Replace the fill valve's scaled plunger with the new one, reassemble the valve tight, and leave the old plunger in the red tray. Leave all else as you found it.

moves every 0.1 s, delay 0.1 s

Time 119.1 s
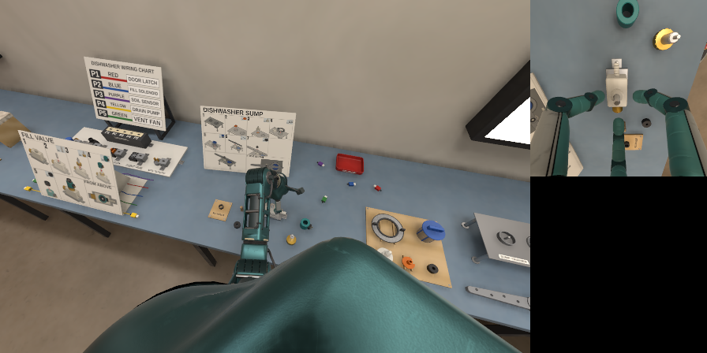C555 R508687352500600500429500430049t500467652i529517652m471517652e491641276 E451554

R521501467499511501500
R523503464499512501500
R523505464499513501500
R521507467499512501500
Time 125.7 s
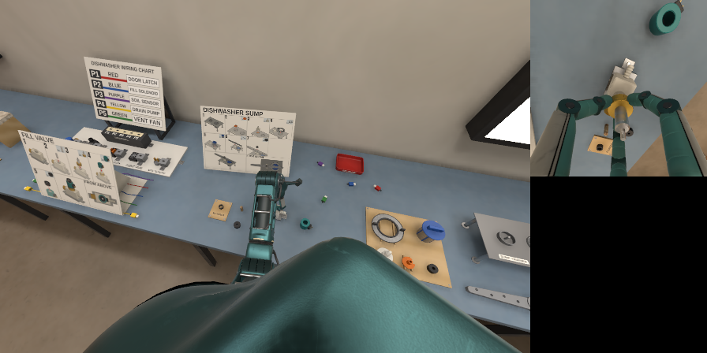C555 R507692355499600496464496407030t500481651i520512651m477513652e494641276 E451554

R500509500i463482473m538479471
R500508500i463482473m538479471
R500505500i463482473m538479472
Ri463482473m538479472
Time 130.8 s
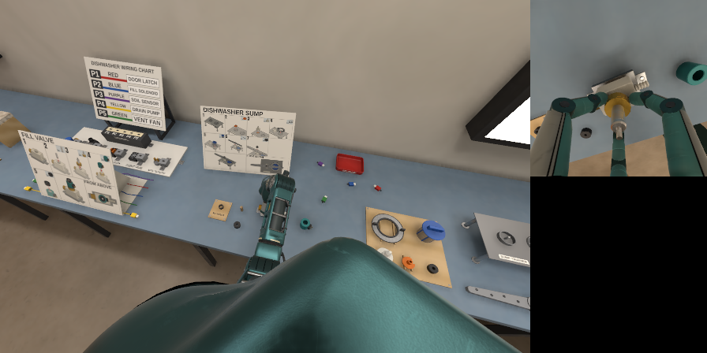C555 R506697354503600495549495413041t500472652i524514651m474515652e498640276 E451554

R500499502501448501500t500496501i502501501m500500501
R500499502500448501500t500499501
R500499501500448500500
R500499501500449500500
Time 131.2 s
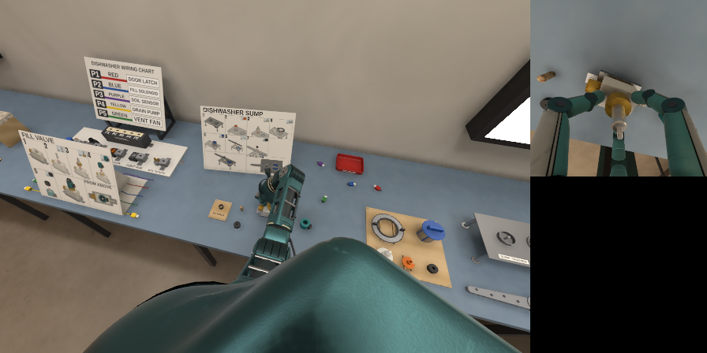C555 R506697354505600499596495473046t500468652i526515652m473516653e502635285 E451554

R500499500499449501500
R500499500499448501500
R500499500500448500500
R499499500500449500500
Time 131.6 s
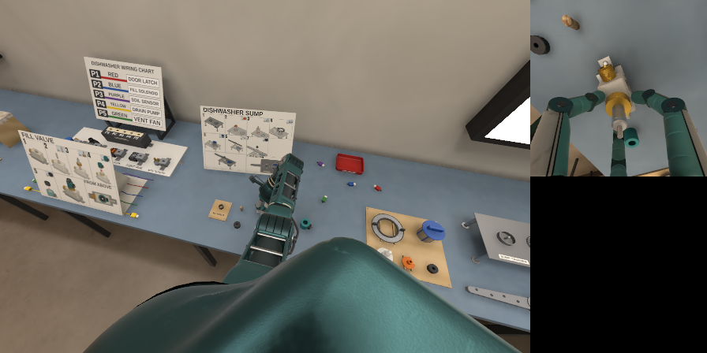C555 R506697354504600502587495548045t500468653i526515652m473516653e504625297 E451554

R499499500500449500500
R499499501500448500500
R500500500500448500500
R500499500500448499500
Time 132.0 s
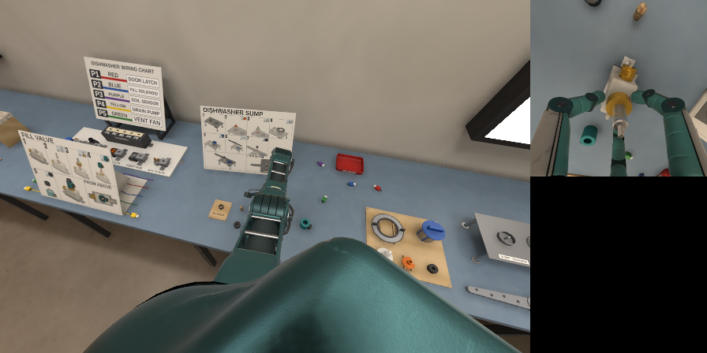C555 R506697354501600505528495596045t500468653i526515652m473516653e501616306 E451554

R499499500500449499500
R499500500500449499500
R500500500500449499500
R500500500500448499500
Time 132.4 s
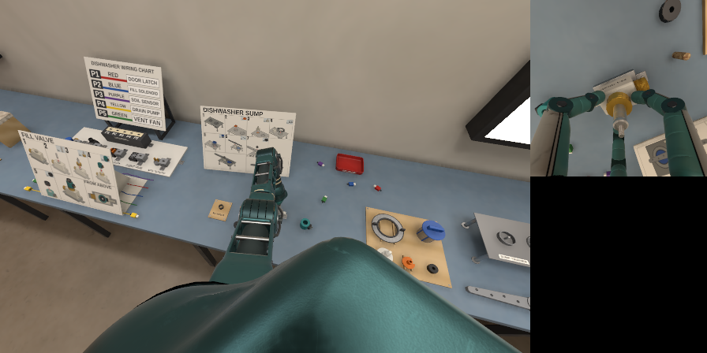C555 R506697354498600505453495588045t500468653i526515652m473516653e495619305 E451554

R500500500500448500500
R499500499500448500500
R499500499500449499500
R500501499500449499500
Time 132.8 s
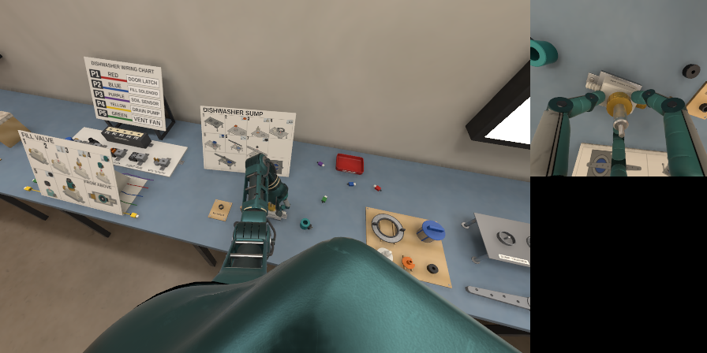C555 R506696354495600501405495529045t500468653i526515652m473516653e491629295 E451554

R500500500500449500500
R500500500500448500500
R500500500501448500500
R500501499501449500500
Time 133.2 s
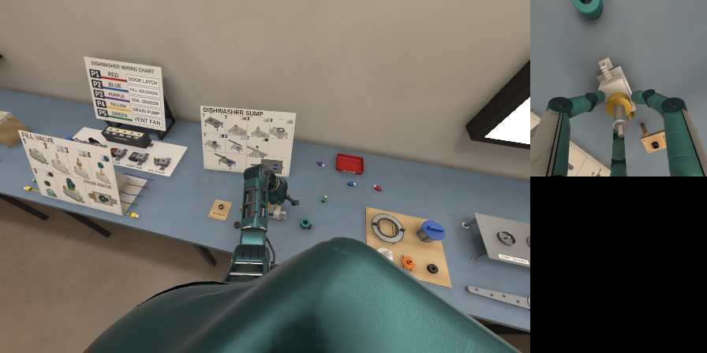C555 R506696354496600497412495454045t500468653i526515652m473515653e491637283 E451554

R500500499500449500500
R500500500500452500500
R501500501501470500500
R501500500
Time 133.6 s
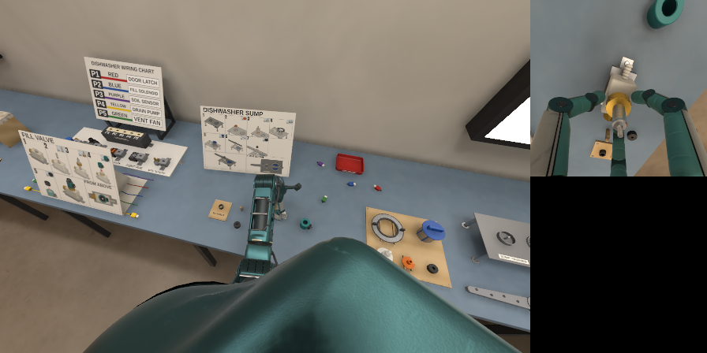C555 R506696355499600496463495407045t500468653i526515652m473515653e493641276 E451554

hold
R500500499500500500500
hold
R500500500
Rt500503500i498499500m503498500
R500500500500501500500t500505500i496498500m505497500
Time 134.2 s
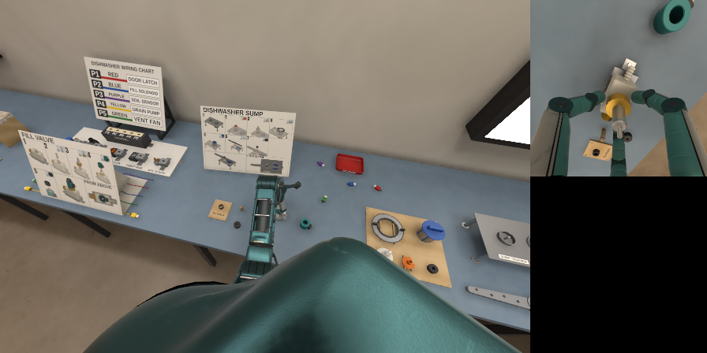C555 R506696354499600496467496406045t500469653i526515652m473515653e494641275 E451554

Rt500505500
R499500500500501500500t500505500i496498500m505497500
R500500500500502500500t500505500i496498500m501500500
R500500500500505500500t500501500i496498500
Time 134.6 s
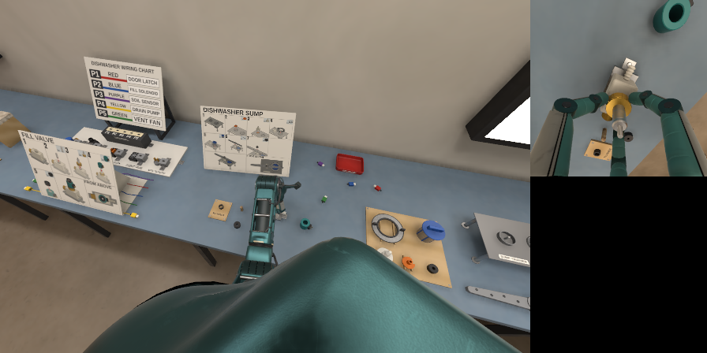C555 R506696354499600496465496406036t500474653i523513653m477513653e494641275 E451554

R500500500500510500500t500512495i486492493m516491492
R500501499499526501500t500523488i473484483m531482481
R500500499499542501500t500523488i472484482m531482481
R499500500500550500500t500524488i472484482m532482480
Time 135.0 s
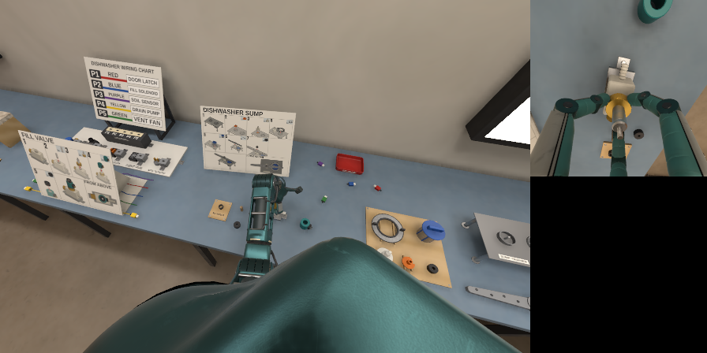C555 R506697354496600496440495420031t500476652i520512652m478513652e493641276 E451554

R499499500500552499500t500526486i469482479m535480476
R499499500500552499500t500529483i466481475m538478472
R499499501499551500500t500530482i465480473m539477470
R500499501499551500500
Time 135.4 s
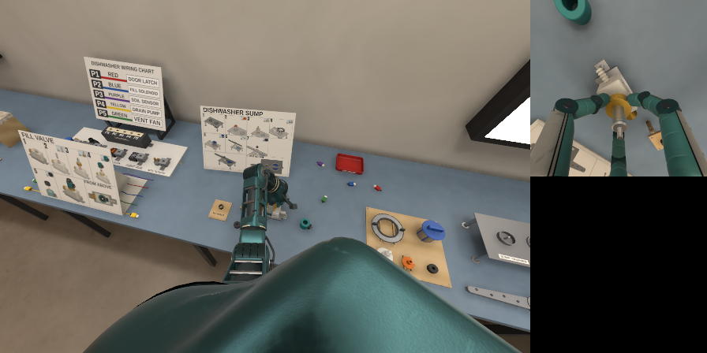C555 R506697354495600500401495484031t500477652i520511651m479512652e491637284 E451554

R500499501500552500500
R500499500500552500500
R500499501500552500500
R500499501499552501500
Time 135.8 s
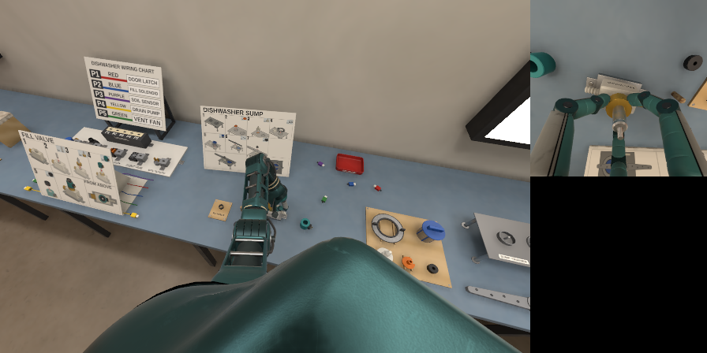C555 R506697354497600503419495558030t500477651i520512651m479512652e491628296 E451554

R500499501500551501500
R500499501500552501500
R500499501500552501500
R501499501500552501500
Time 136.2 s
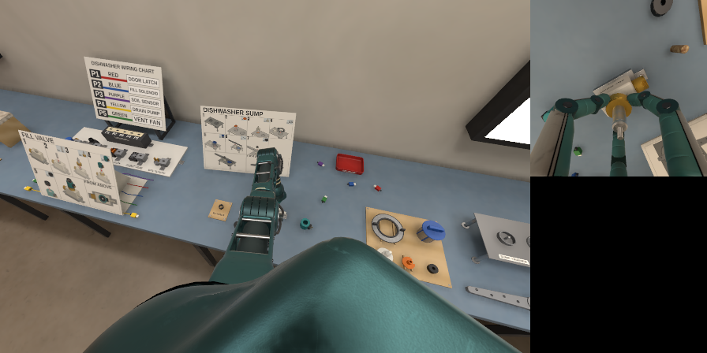C555 R506697354500600505482495598030t500477651i520512651m479512652e496618306 E451554

R501499501500552501500
R501499501501552501500
R501499500501552501500
R501499500501552501500
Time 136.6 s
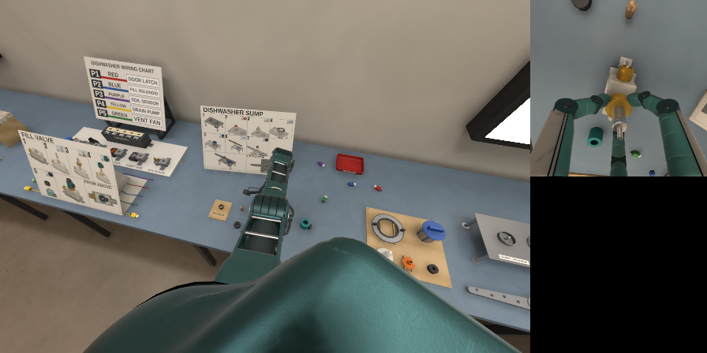C555 R506697354504600503556495583030t500477651i520512651m479512652e502617306 E451554

R501499500501552501500
R501499500501552501500
R501499500501553501500
R501499500501553501500
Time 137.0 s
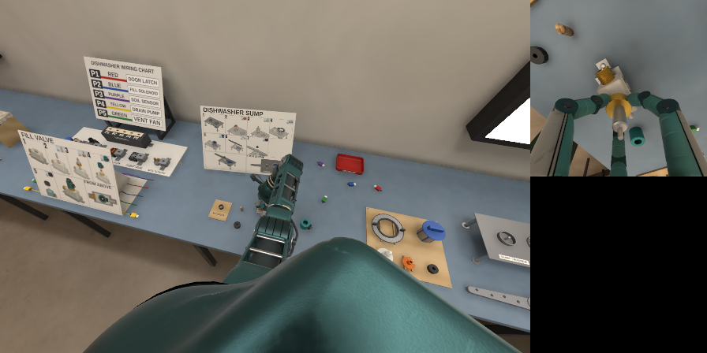C555 R506697354505600500598495520030t500477651i520512651m479512652e504626296 E451554

R501499500502552500500
R501499499502552500500
R501499499501552500500
R501499499501552500500
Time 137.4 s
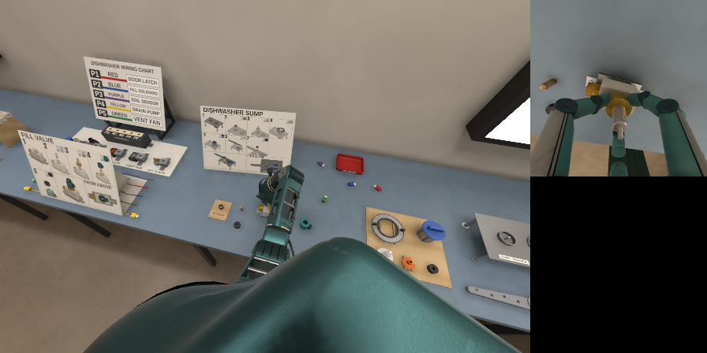C555 R506697354504600497584495446030t500477651i520512651m479512652e502635284 E451554

R501499499501552500500
R501499499501552499500
R501499499501548499500
R500499499502530499500
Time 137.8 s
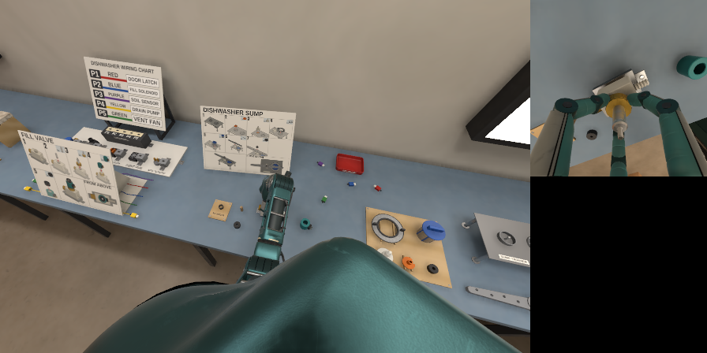C555 R506697354501600494523494403030t500477651i520512651m479512652e497640276 E451554

R500499500502511499500
R500499500501502500500t500530483i464480473m538478471
R500498500500500500500t500528485i466482476m536479474
Rt500522490i472485483m529482481
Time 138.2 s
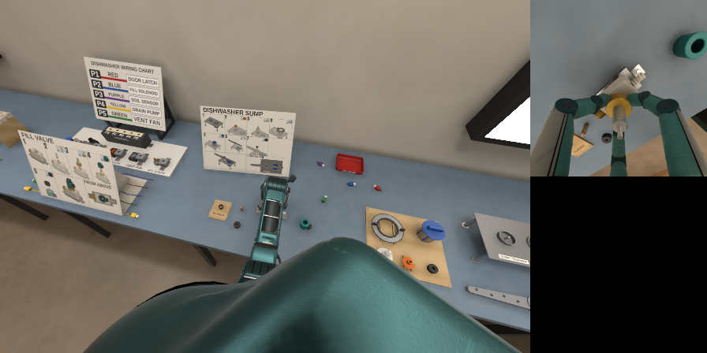C555 R506697354500600496505496400030t500477651i520512651m479512652e495641274 E451554

Rt500523489i471485482m530482480
Rt500521490i473486484m529483482
R500499500i473486484
Rt500511495i485492493m515491492
R500499500500499500500t500501500i499500500m501500500
R500499500500497500500t500499500i501500500m499500500
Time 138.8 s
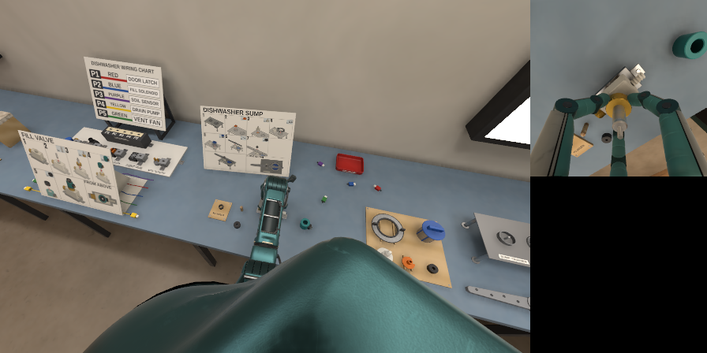C555 R506697354500600496505496400031t500476652i520512652m479512652e496641274 E451554

R500499500500495500500t500499500i501501500m499500500
R500500499500484500500t500498499i501501499m499500499
R500500499500466500500t500498499i501501499m499501499
R500500499500453500500t500495500i504502500m496502500
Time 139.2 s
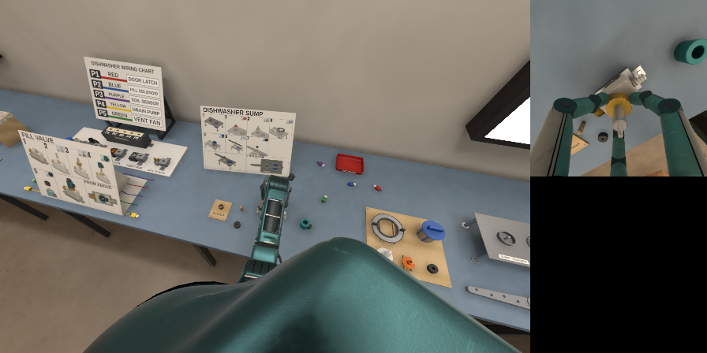C555 R506697354501600496517496402036t500474652i523513652m477513653e496641275 E451554

R500500500500449500500t500494501
R500500501500448500500t500496501i503502501
R500499501500448500500t500499500
R500499500500449501500t500501500
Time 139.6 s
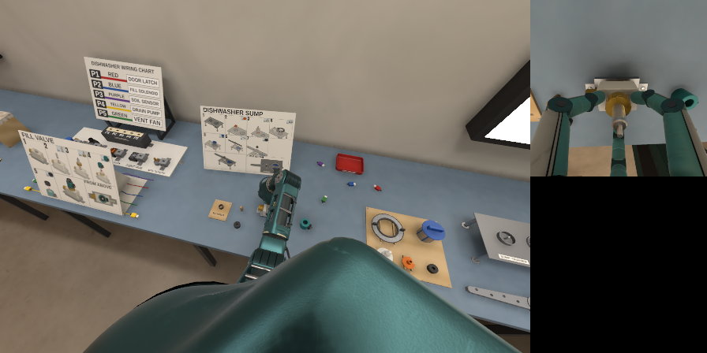C555 R506697354504600497579495439045t500468652i526515652m474515652e500637281 E451554

R501500500499449501500
R501500500499449500500
R500499500500448500500
R500499500500448500500
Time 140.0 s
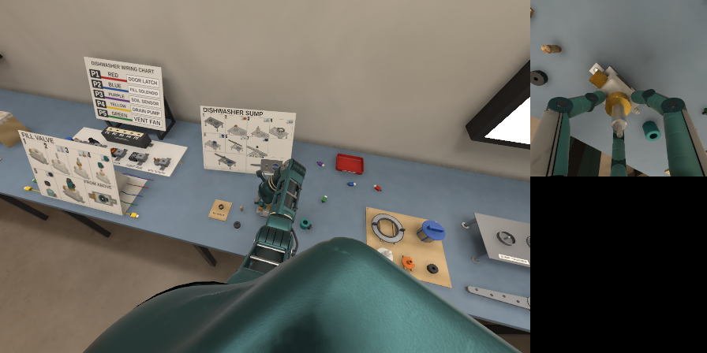C555 R506697354505600500599495511045t500469652i527515653m473515652e504629293 E451554

R499499501500449500500
R499499500500449500500
R500499500500448500500
R500499500499448500500
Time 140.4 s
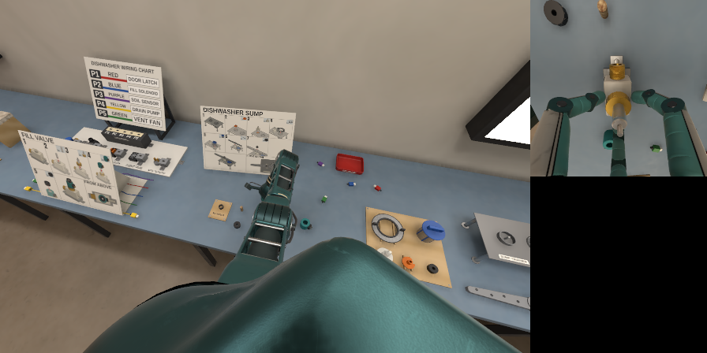C555 R506697354503600504563495578045t500469652i527515653m473515652e503619303 E451554

R499499500499449499500
R499500500500449499500
R499501500500448500500
R500500500500448500500
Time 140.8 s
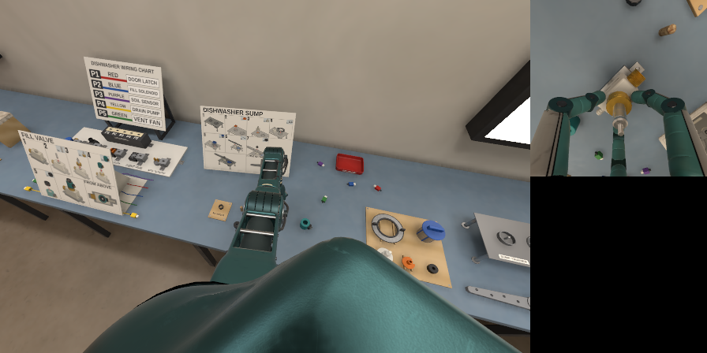C555 R506697354499600505490495599045t500469652i527515653m473515652e497616307 E451554

R500500500500448500500
R500500500500449500500
R499500500501449499500
R499500500501449499500
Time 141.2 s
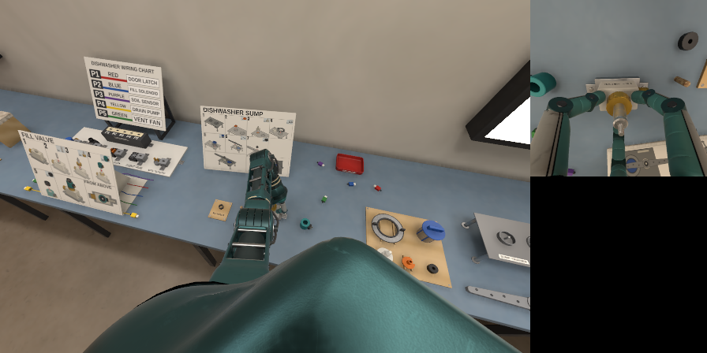C555 R506697354496600502423495564045t500469652i527515653m473515652e492625300 E451554

R499500499500448500500
R500500499500448500500
R501500499500449500500
R500500500501449500500
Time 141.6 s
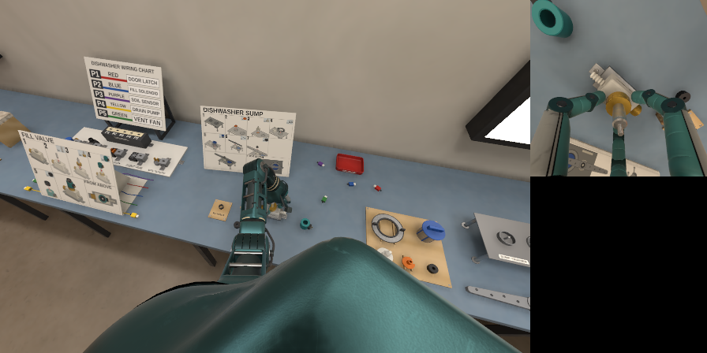C555 R506697354495600499401495491045t500469652i527515653m473515652e491635287 E451554

R500500500501448500500
R500500499500448500500
R500500499500449500500
R500500500501461500500
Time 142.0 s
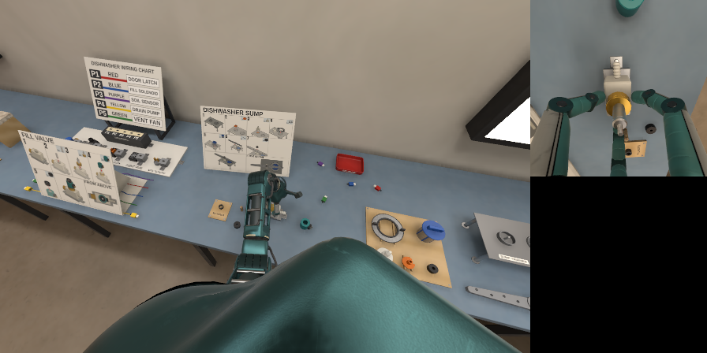C555 R506696354497600496436495423045t500469652i527515653m473515652e492640277 E451554

R501500501501481500500
hold
hold
hold
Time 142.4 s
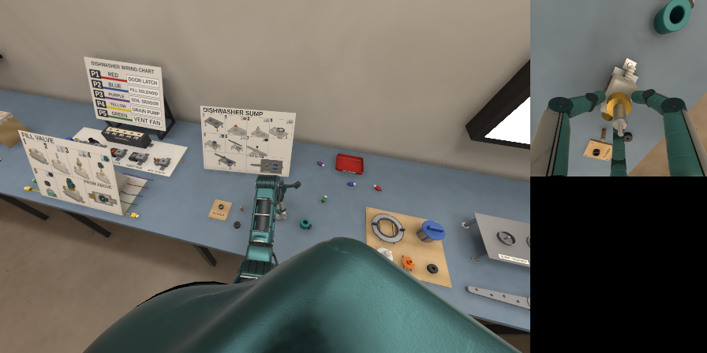C555 R506696355499600496467496406045t500469652i527515653m473515652e493641275 E451554

R500500499t500504500i495497500m504497500
R500500499500501500500
R500500499500502500500t500505500i495497500m504497500
R499500500500502500500t500504500i495497500m505497500
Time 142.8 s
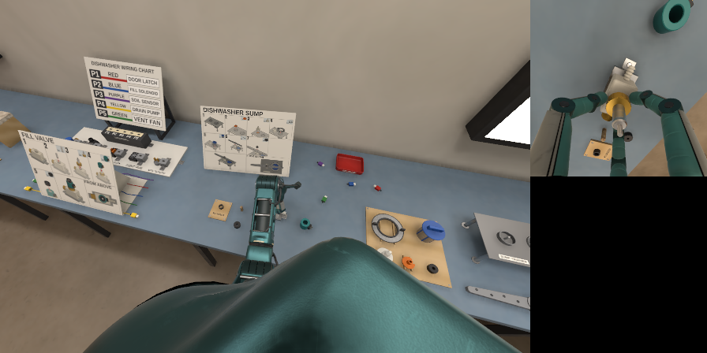C555 R506696354499600496466496406038t500472652i523513653m476514653e494641275 E451554

R500500500500504500500t500504500i495497500m501500500
R500500500500510500500t500505498i492496497m507496497
R500500499500526500500t500517493i477487487m523487488
R499501500500542500500t500528485i466480474m535480475
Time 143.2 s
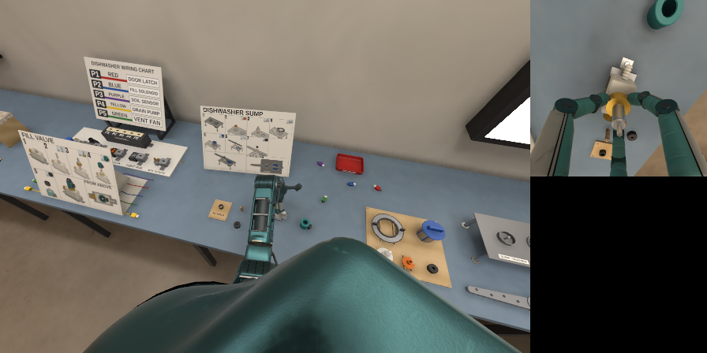C555 R506696354498600496454496411033t500475652i520512653m478513653e493641275 E451554

R500500500500550500500t500531482i463478470m538478471
R500500500500552500500
R500499500499552500500t500529483
R499499500499552500500
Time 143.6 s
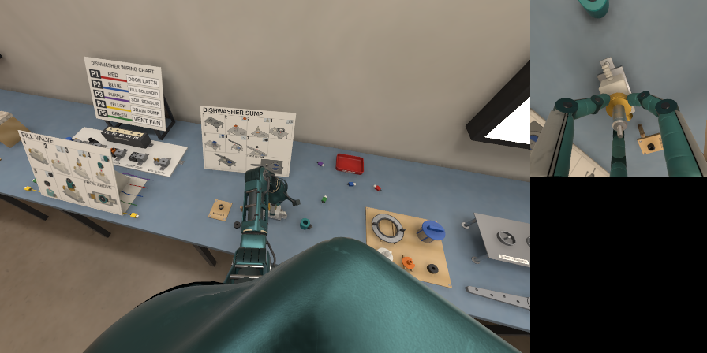C555 R506697354495600499406495466030t500477651i520511652m479512652e491638281 E451554

R500499500500552500500
R500499500500551500500
R500499500500551500500
R500499500500551500500
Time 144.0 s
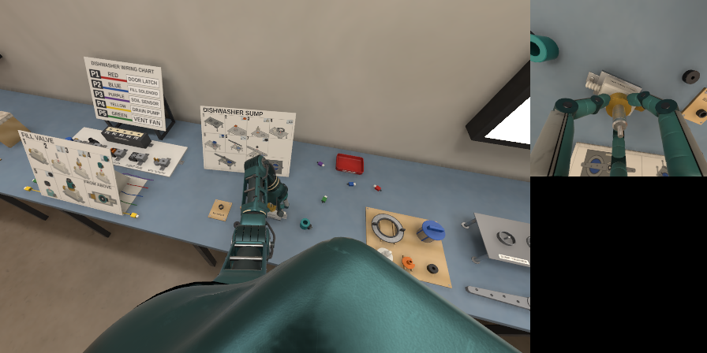C555 R506697354496600502409495541030t500477651i520511652m479512652e491630293 E451554

R500499500499551500500
R500499501499552500500
R500499500500552500500
R500499500500551500500
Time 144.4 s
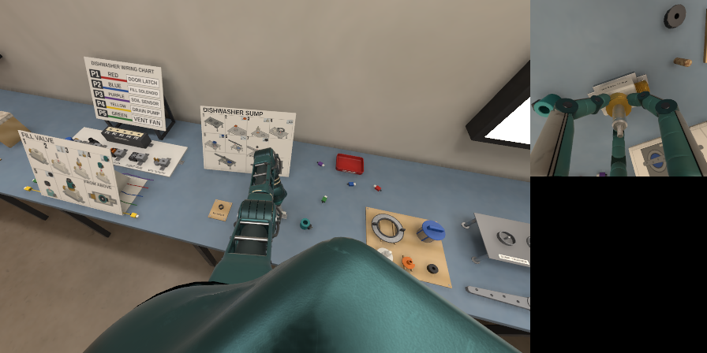C555 R506697354499600504464496593030t500477651i520511652m479512652e494620304 E451554

R501499500500551501500
R501499500501552501500
R501499500501552500500
R501499500500552500500
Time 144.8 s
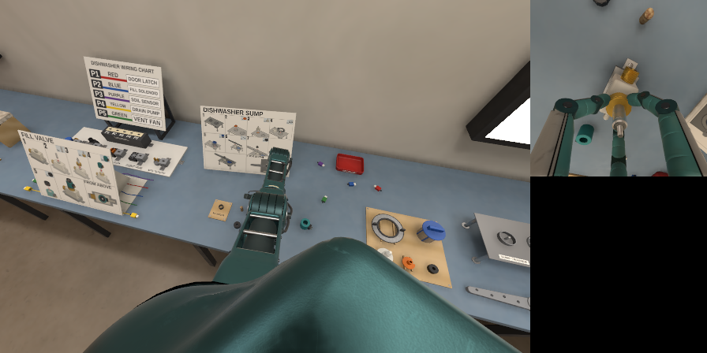C555 R506697354502600504539495592030t500477651i520511652m479512652e501616307 E451554

R501499500500552501500
R501499500501552500500
R501499500501552500500
R501499499501552500500
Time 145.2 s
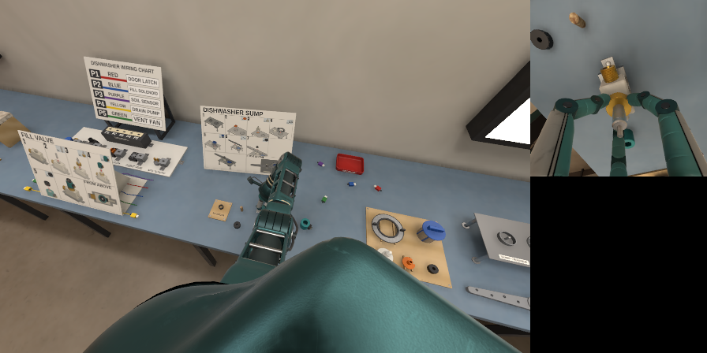C555 R506697354505600501592495538030t500477651i520511652m479512652e504624299 E451554

R501499499501551500500
R501499499501552500500
R501499499501552500500
R501499499501552499500
